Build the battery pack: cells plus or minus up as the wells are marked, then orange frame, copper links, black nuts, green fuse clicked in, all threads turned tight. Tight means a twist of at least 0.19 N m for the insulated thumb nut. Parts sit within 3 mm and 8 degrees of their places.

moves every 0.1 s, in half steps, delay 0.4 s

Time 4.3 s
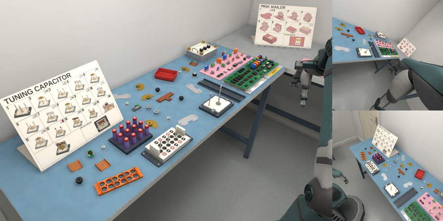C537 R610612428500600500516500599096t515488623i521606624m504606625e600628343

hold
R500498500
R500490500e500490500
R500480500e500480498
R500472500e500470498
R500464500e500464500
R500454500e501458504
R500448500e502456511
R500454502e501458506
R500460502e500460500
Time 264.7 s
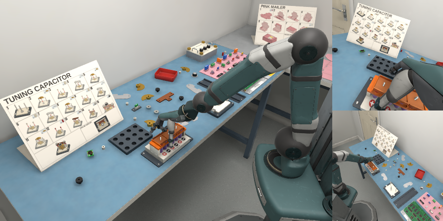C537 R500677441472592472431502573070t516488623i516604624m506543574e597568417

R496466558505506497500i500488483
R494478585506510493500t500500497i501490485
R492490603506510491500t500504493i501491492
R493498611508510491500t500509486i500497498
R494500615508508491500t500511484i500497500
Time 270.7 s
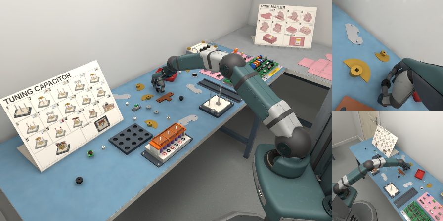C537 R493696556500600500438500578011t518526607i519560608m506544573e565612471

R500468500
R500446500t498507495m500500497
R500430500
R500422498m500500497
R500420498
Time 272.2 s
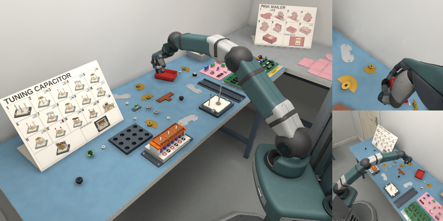C537 R493666556500600500438500578010t519528608i518561609m506545563e569603467

B475499532
R503496497t497507495 B462498549
R501496496 B453497560
B447497566
R500500500 B446497567
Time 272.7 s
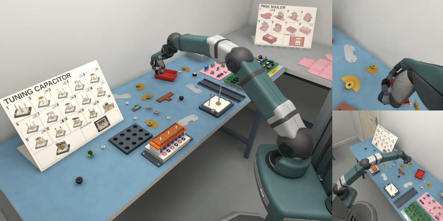C537 R492667552500600500436500577010t519528608i518561609m506545562e570603466

B448497566
B453497560
B461498548
B472499533
R498502502 B486499517
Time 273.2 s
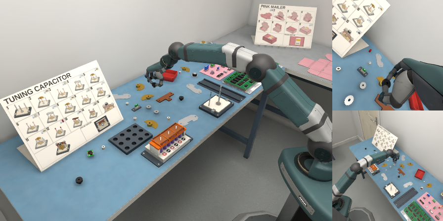C537 R490666517500600500420500559010t517528608i518561609m506545562e584603453

R498502502
R498502502
hold
R502498500
hold
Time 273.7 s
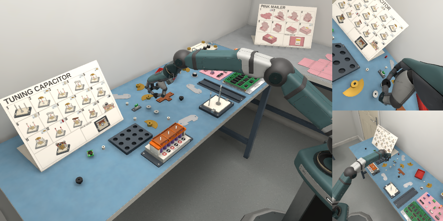C537 R492666498500600500412500548010t517528608i518562609m506545562e596603445

hold
hold
R502500498
R506500489
R513500476500498500500
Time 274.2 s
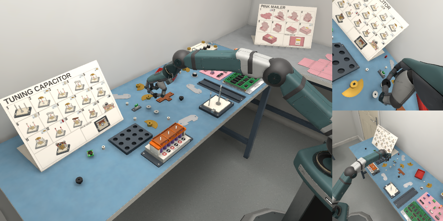C537 R492666498500600500412500548010t517528608i518562609m506545562e596603445

R528500455500496500500
R540502437500494500500
R547500422500492500500
R551502415500490500500
R554502411500490498500
